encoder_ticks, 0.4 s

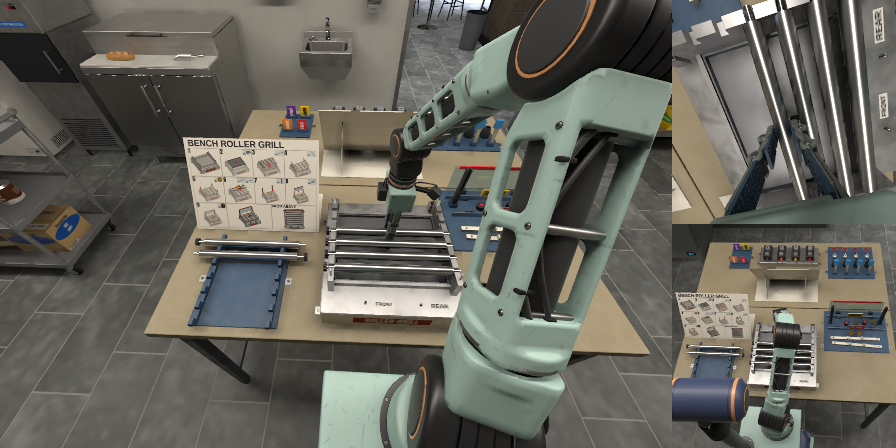R joints 16 31 21 112 -17 40 -75, 484 12 123, 0 0 -100, -100 -1 0, 24. Torso joints 441. Base. Head 3 50. Camera -2 139 715, 64 3 -76, 5 -100 0
2227,2403,2289,3318,1856,2505,1196,24,441,0,0,2048,2082,2614

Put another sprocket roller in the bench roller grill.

2234,2385,2297,3315,1865,2525,1189,39,441,0,0,2048,2083,2614
